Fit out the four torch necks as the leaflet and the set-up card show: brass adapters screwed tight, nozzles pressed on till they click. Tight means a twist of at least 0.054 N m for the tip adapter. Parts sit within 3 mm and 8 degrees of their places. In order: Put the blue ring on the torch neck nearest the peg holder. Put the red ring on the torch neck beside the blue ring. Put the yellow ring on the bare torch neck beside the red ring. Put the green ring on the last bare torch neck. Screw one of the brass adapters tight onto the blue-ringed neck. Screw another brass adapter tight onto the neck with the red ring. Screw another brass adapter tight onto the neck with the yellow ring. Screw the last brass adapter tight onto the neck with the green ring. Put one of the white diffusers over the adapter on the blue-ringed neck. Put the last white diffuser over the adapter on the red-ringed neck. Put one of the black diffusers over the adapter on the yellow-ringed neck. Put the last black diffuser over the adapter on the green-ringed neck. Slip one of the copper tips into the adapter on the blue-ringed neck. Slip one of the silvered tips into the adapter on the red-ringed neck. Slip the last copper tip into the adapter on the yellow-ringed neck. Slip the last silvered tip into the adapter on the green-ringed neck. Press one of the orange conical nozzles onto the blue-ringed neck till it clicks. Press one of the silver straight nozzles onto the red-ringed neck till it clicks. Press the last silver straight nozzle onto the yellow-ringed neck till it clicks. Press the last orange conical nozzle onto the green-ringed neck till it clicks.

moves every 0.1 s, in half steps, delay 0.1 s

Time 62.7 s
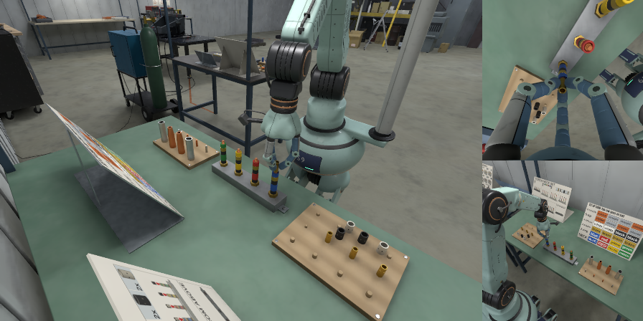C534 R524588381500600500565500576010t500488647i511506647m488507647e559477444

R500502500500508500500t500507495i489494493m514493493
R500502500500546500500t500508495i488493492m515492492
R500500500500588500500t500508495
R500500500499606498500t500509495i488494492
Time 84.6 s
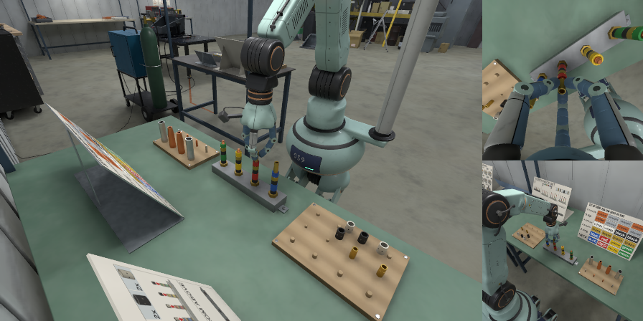C534 R512589394500600500522500598012t500486646i511506646m487507646e557476449

R500500500500388500500i504502500
R500500500501392502500i503502500m498501500
R500500500501392502500t500499500i503502500
R500500500500392500500t500499501m498501501
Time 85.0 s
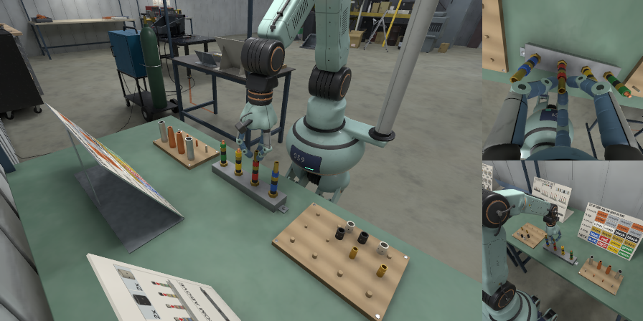C534 R512589394499600500442499582017t500483646i515508646m486509646e557476449

R500500500500390500500
R500500500500390500500t500499501
R500500500500390500500
R500500500500390500500
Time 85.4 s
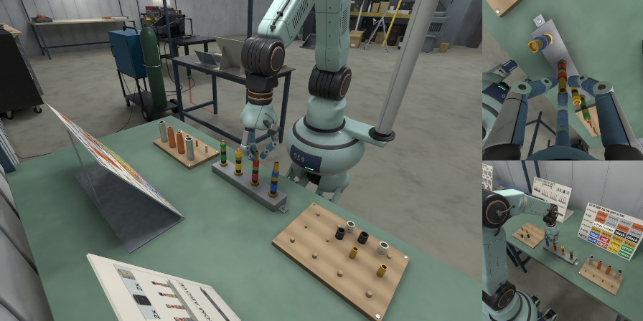C534 R512589394500600500401500512021t500482647i516509646m484510647e557476449

R499500498501392502500
R499500498501392502500
R500500500500390500500
R500500500502392499500
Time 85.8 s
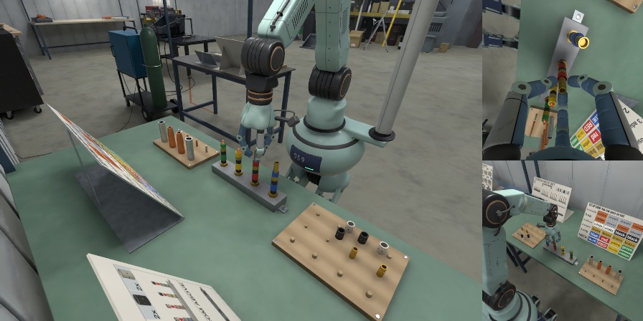C534 R512589393500600500424500434021t500482647i516509646m484510647e557476449

R500500500501390502500
R500500500501390502500
R501500502501390502500
R500500500500390500500
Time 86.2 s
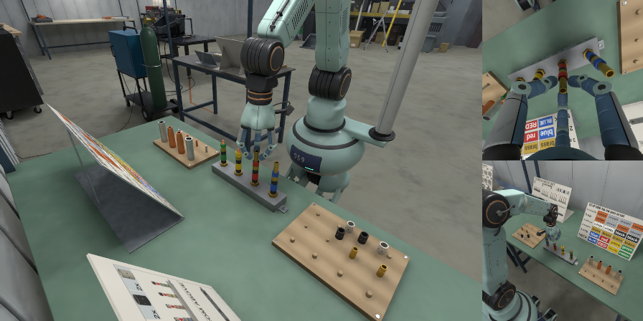C534 R512589393500600500497500400021t500482647i516509646m484510647e557476449

R500500500500388500500
R500500500501388502500
R500500500501390502500
R500500500501390502500
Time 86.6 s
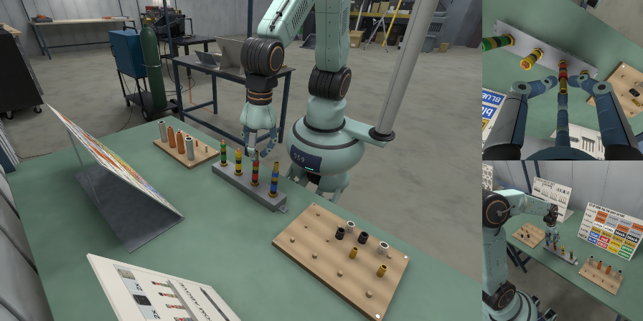C534 R512589393500600500573500432021t500482647i516509646m484510647e557476449

R500500500501390502500
R500500500500392500500
R500500500502390499500t500505500i496498500m504497500
R500500500501392502500
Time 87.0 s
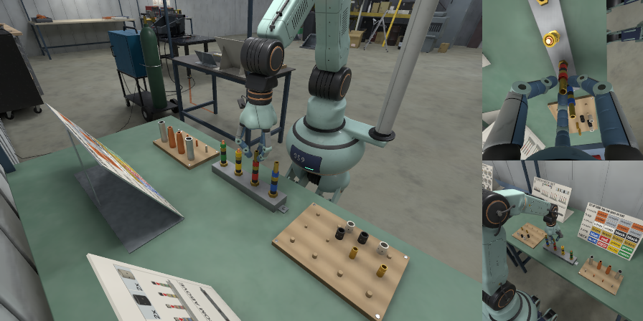C534 R512589393500600500600500508021t500482647i516509646m484510647e557476449

R500500500501398502500t500506500i496498500m505497500
R500500500500436500500t500506500i496498500m505497500
R500500500t500505500i496498500m503499500
Rt500500499i496498500m501500499
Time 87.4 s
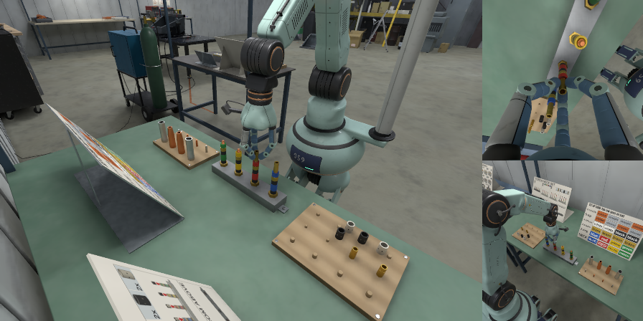C534 R512589393500600500578500563010t500488647i512507647m488507648e557476448

R501500502500500500500t500504498i497498498m505497497
Rt500509495i492495494m512493493
R500500500500508500500t500512494i489494493m515492492
R500500500500546500500m514493493
R500500500500586500500
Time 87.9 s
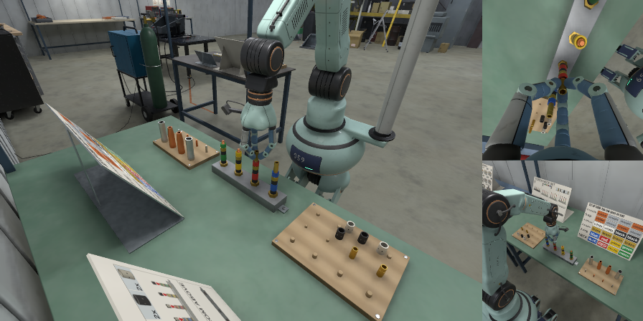C534 R512589393500600500582500557007t500489647i510505646m489506647e557476449

R501500502500606500500t500511495i489494494m513492493
R500500500500610500500t500512494i487493492m515491491
R500500500500610500500t500513493i485492491m516490490
R500500500499608498500t500514493i484492490m517489489
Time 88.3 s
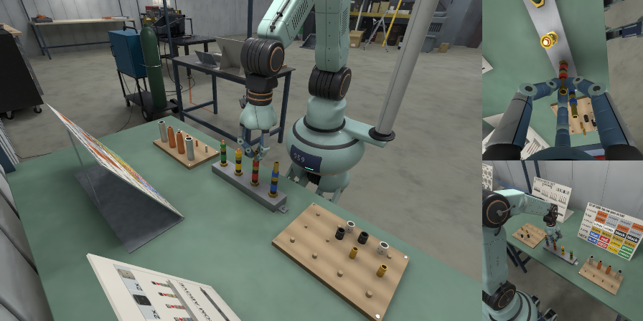C534 R512589393500600500598500482007t500490647i510505646m490507647e557476448

R500500500499610498500
R500500500500610500500
R500500500500610500500
R499500498499610498500
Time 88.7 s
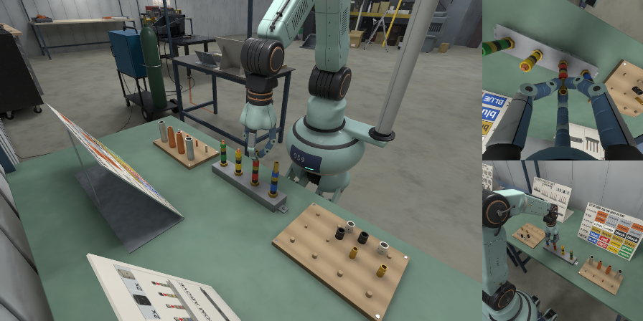C534 R512589394500600500553500415007t500490647i510505646m490506647e557476449

R499500498499610498500
R499500498500610500500
R499500498500608500500
R497500500499608498500
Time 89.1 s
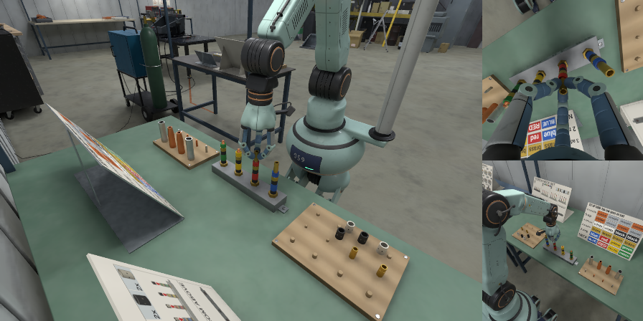C534 R512589394500600500473500404007t500490647i511505646m490506647e557476449

R497500500499610498500m516488490
R497500500500608500500
R497500500500610500500
R497500500498608501500i483494490
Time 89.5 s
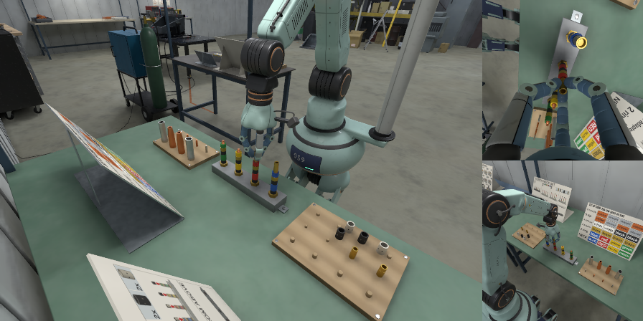C534 R512589393500600500411500455007t500489647i511505646m490506647e557476448

R498500501498610501500
R498500501500610500500
R497500502499610498500
R497500502500608500500
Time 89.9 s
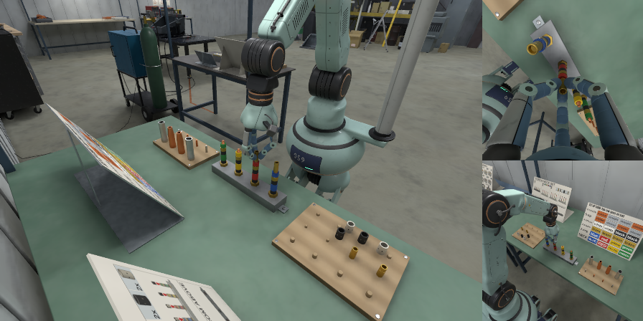C534 R512589393500600500406500535007t500489647i510505646m490505647e557476448

R497500502500610500500
R498500501498608501500
R498500501498610501500
R500500503500610500500
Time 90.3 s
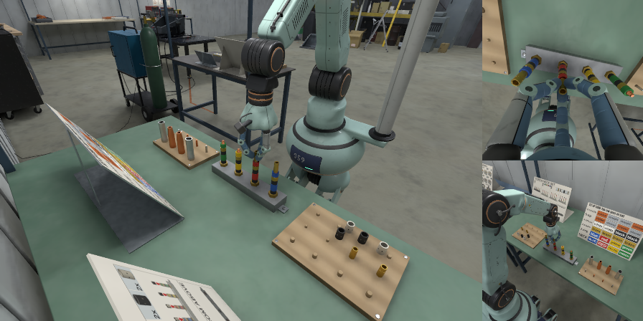C534 R512589393500600500464500593007t500489647i510505646m489505647e557476448

R500500503500608500500
R500500503500602500500t500511494i488495493m512492492
R500500503500568500500t500504498i496498498m504497498
R498500501500520500500t500499500i501501500m499500500
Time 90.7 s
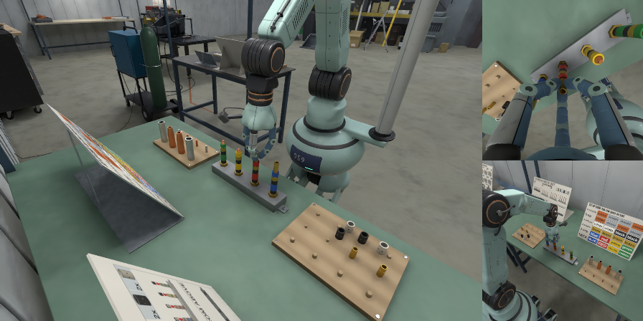C534 R512589393500600500538500592007t500489647i510505646m489505647e557476449

R500500503500462500500t500497500i503502500m498501500
R501500502500414500500t500495500i504503500m496502500
R500500500501394502500t500493499i506504500m495504499
R500500500501390502500t500494499i504502500m496503499
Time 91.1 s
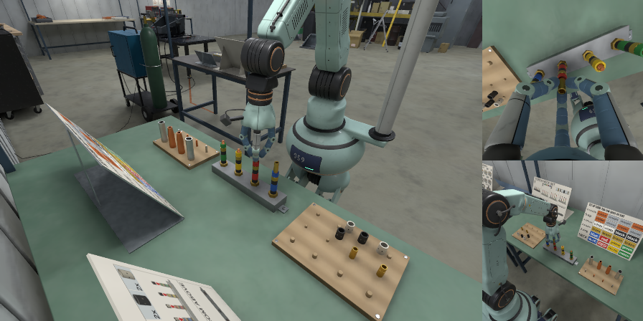C534 R512589394500600500502500600015t500485647i513507646m486507647e557476449

R500500500500388500500t500497500i502501501m498502500
R500500500500388500500m500501500
R500500500501390502500t500501500
R500500500501392502500
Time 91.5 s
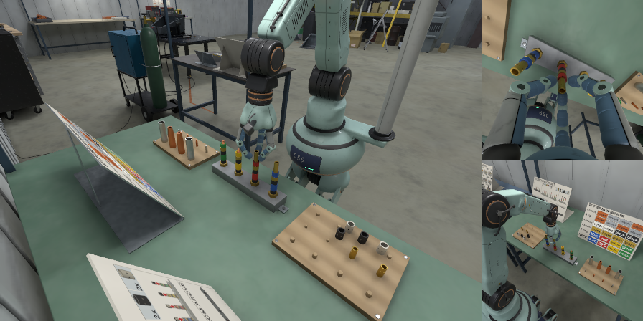C534 R512589394500600500427500568022t500481647i516509647m483509647e557476449

R500500500500390500500
R499500498502390499500
R499500498501390502500
R500500500501390502500
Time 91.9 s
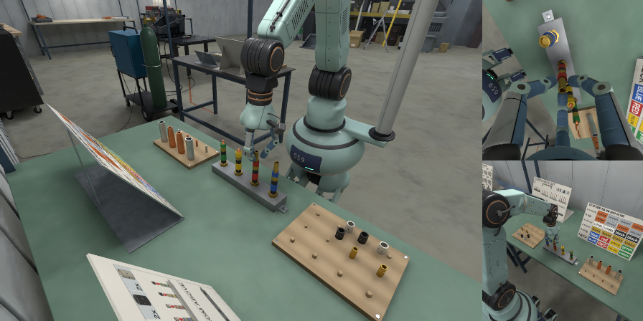C534 R512589393500600500400500492022t500481647i516509647m483510647e557476449

R501500502500388500500
R500500500502390499500
R498500501501392502500
R500500500501390502500
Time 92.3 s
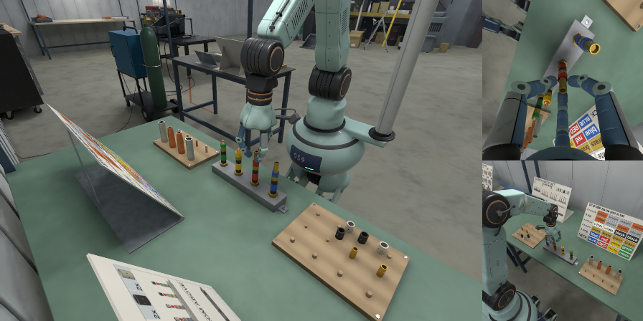C534 R512589393500600500440500420022t500481647i516509647m483510647e557476449

R500500500500390500500
R500500500500390500500
R500500500501390502500
R500500500501390502500
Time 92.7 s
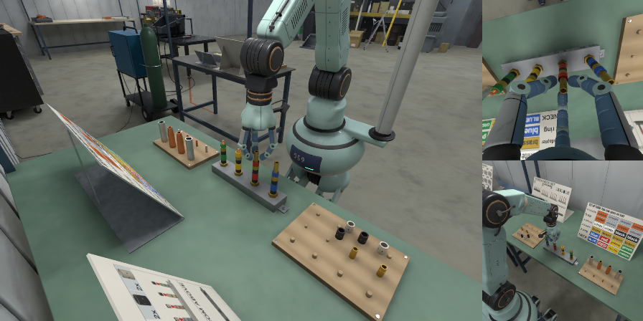C534 R512589394500600499519499402022t500481647i516509647m483510647e557476449

R500500500503390500500
R500500500501392502500
R500500500500390500500
R500500500500390500500
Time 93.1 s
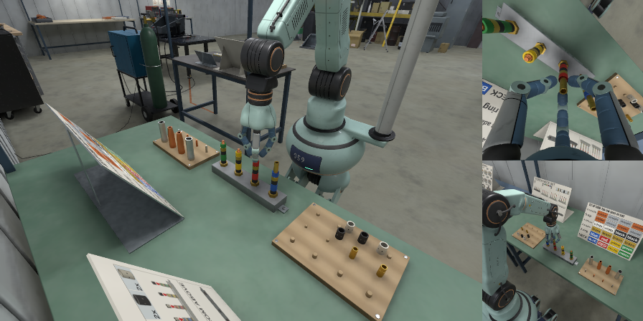C534 R512589393500600500586500448022t500481647i516509647m483510647e557476449

R500500500501390502500
R500500500501392502500t500505500i495497500m505497500
R500500500500392500500
R500500500500400500500t500505500i495497500
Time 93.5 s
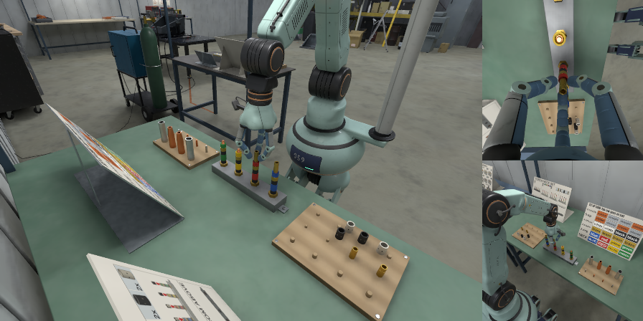C534 R512589393500600500596500528018t500483647i514508647m485509647e557476448

R500500500501434502500t500505500i495497500m505497500
Rt500505500i495497500m501500500
Rt500505500i499499499
Rt500503498i494497497m506497497
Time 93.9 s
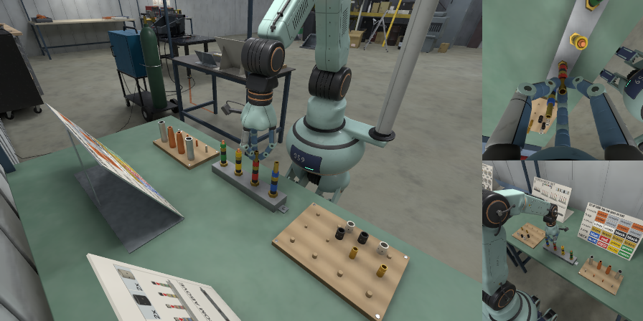C534 R512589393499600500578500563010t500488647i510506648m487507648e557476448

R500502500499508498500t500507495i489494493m512493493
R501502502499546498500t500508495i486492492m515492492
R500500500500586500500i487493492
R500500500500604500500t500509495i487494492
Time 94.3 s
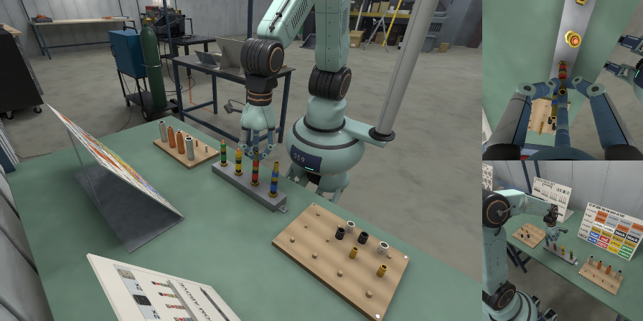C534 R512589394500600500591500542007t500489646i510505647m488506647e556476448

R500500500500608500500t500510495i485493491m515492491
R500500500499608498500t500511494i483492490m516491490
R499498498499610498500t500512493i483492489m517490489
R499498498500610500500t500512494
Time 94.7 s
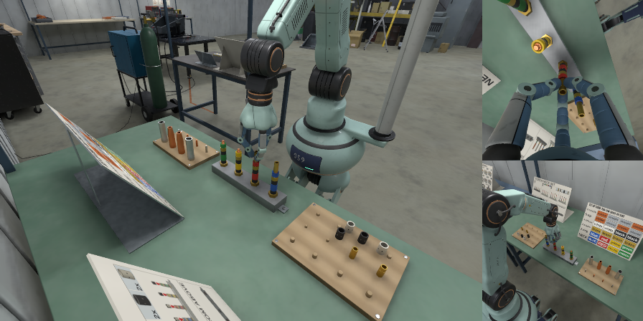C534 R512589394500600500592500461007t500489646i510505647m489506647e556476448

R499500498500606500500i482492489
R499498498500608500500
R497498500500610500500
R497500500499610498500
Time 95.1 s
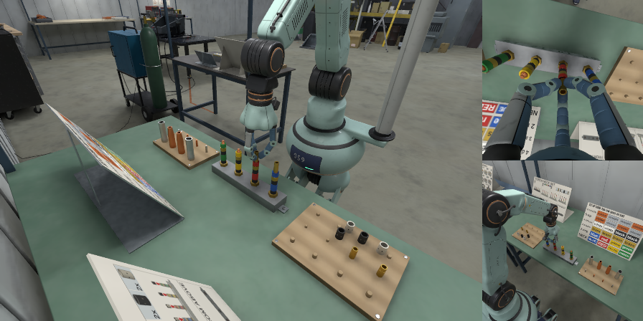C534 R512589394500600501534500406007t500489646i510505647m489506646e556476448

R497500500497610500500
R497498500498610501500
R497498500500608500500
R497500500500610500500
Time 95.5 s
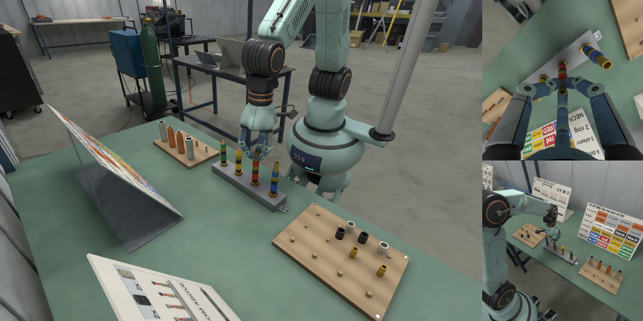C534 R512589393500600500454500411007t500489646i510505647m489506646e557476449

R496500501500612500500
R497498502499610498500i481494489m516490490
R497498502499610498500
R497500502500608500500
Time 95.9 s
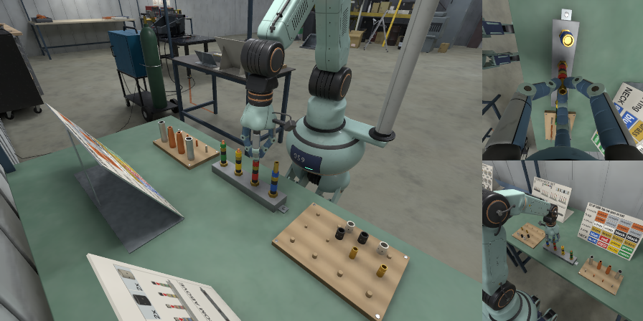C534 R512589393501600500403501474007t500489646i510505647m489506646e556476448

R497500502500610500500
R497498502500608500500
R498500504500608500500
R500500503500608500500
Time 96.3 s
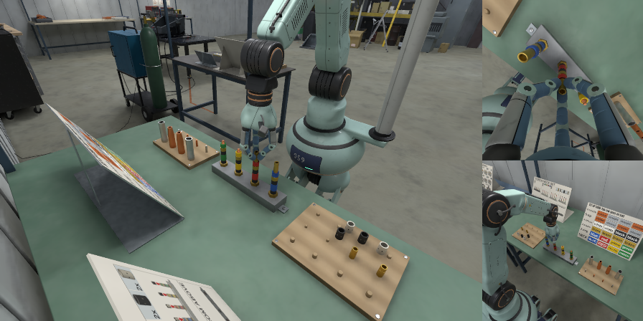C534 R512589393500600500416500555007t500489646i510505647m489505646e556476448

R500498503500608500500
R500500503500608500500
R500500503500608500500
R500500503500610500500
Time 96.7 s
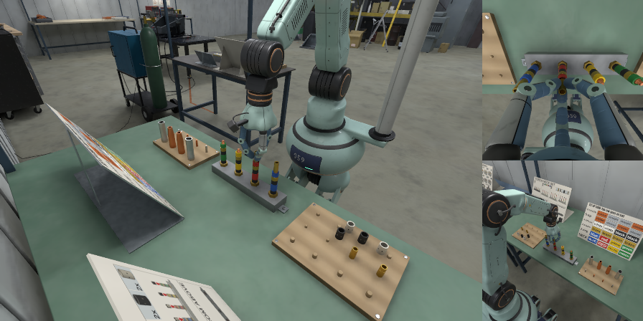C534 R512589393500600500484500599007t500489646i509505647m489505646e556476448

R500500503500602500500t500509495i486495492m512493493
R501498502500568500500t500503499i495498498m505498498
R501500502500518500500t500499500i501501500m499501500
R500500500500460500500t500497500i503502500m498502500
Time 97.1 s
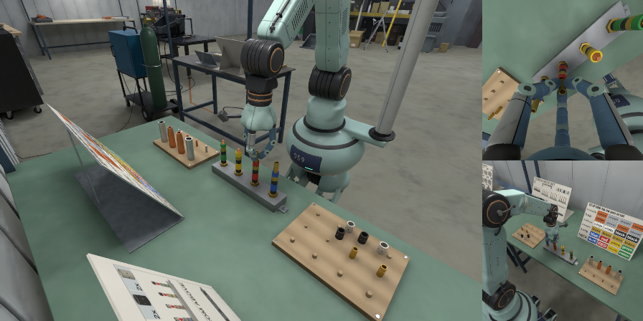C534 R512589393500600500543500591008t500488647i510505647m488506647e556476448

R500500500501414502500t500495500i504503500m496502500
R500500500501394502500t500494499i506504499m495504499
R500500500500390500500t500496500i505503500m497502500
R500500500500392500500i503502500
